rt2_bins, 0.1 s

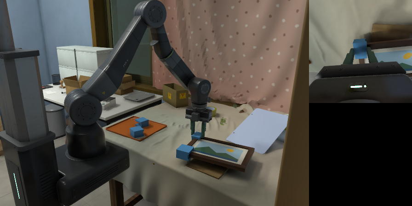R 490 -254 77, 0 0 -100, 10 -100 0, 39. Base. Camera -461 -758 572, 74 59 -31, 62 -79 -2

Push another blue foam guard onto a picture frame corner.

0 128 128 128 128 128 128 172 128 128 128
